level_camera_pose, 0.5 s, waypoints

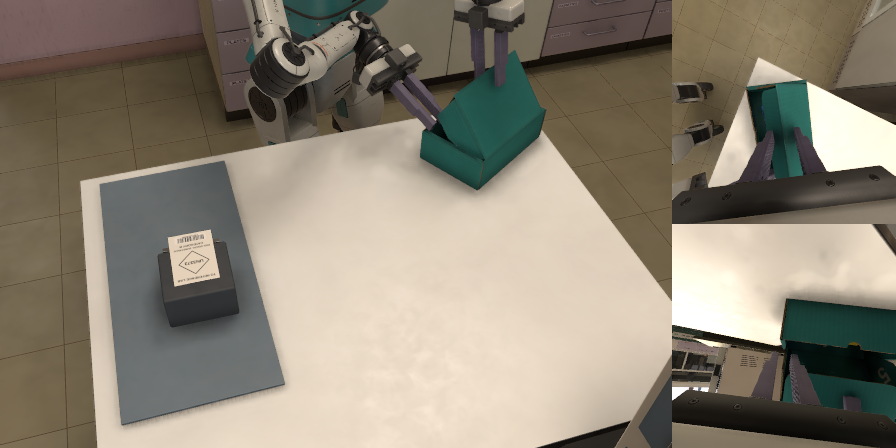R 198 921 1156, 62 38 -69, 74 0 67, 22. L 310 862 1220, 15 98 -13, 72 -20 -66, 37. Base. Camera 1030, 0 73 68, 100 0 0
R550730539562538431574500567022 L577715555515598487572480434037 B500500500

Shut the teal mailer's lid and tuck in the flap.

R542731538551538423584500555022 L577718555518597484572475435036
